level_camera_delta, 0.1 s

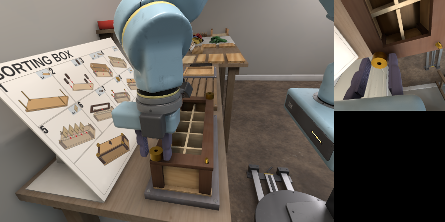R -19 211 254, 0 100 0, 96 0 -29, 32. Base. Camera 297, -3 46 89, 100 7 0

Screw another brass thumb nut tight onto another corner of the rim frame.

R500500507500445500500
